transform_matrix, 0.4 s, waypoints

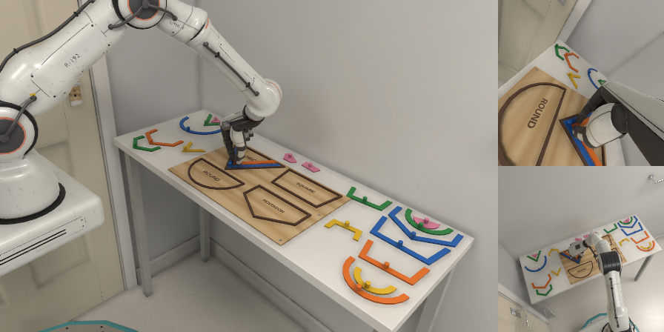R 682 -46 33, 10 1 -99, 28 96 4, 0, tips 21 52 176, 23 79 178, 9 64 89, -14 61 80, -31 59 73. Base. Camera -182 -835 690, 66 56 -51, 66 -75 3
matrix: -0.956 0.276 0.102 0.682 0.278 0.960 0.008 -0.046 -0.096 0.036 -0.995 0.033; gripper: 0.000; thumb: 0.021 0.052 0.176; index: 0.023 0.079 0.178; middle: 0.009 0.064 0.089; ring: -0.014 0.061 0.080; little: -0.031 0.059 0.073
base: 0.000 0.000 0.000

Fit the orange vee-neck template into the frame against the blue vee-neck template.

matrix: -0.959 0.277 0.058 0.683 0.279 0.960 0.013 -0.046 -0.052 0.029 -0.998 0.031; thumb: 0.022 0.061 0.174; index: 0.025 0.070 0.175; ring: -0.014 0.061 0.079; little: -0.030 0.059 0.073
